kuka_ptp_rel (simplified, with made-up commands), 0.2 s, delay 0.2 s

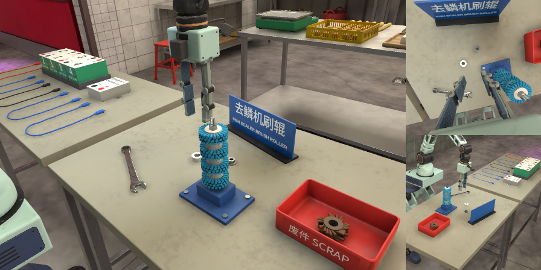R joints 9 17 -7 101 2 63 -16, 474 -119 170, -1 -1 -100, 0 -100 1, 45. Torso joints 272. Base. Camera 27 -593 468, 60 63 -49, 70 -72 -6

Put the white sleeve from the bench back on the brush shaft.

PTP_REL {A1 -1.25, A2 4.16, A3 0.84, A4 1.10, A5 0.50, A6 -5.24, A7 1.67}
